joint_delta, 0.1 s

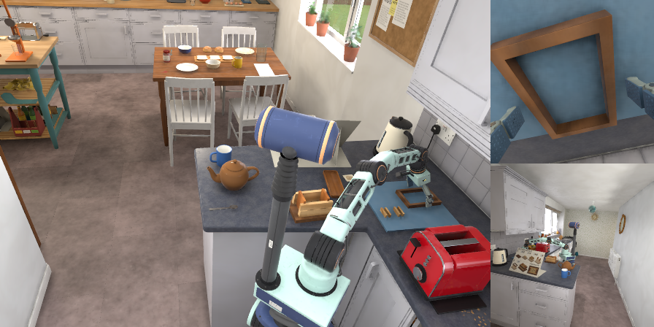R joints -1 64 -32 44 17 57 28, 779 -198 942, 29 -29 -91, 69 72 -1, 138. Torso joints 332. Base. Camera -787 -167 2020, 69 42 -59, 56 -82 7

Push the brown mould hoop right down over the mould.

R500501500498500501501464 B500500500
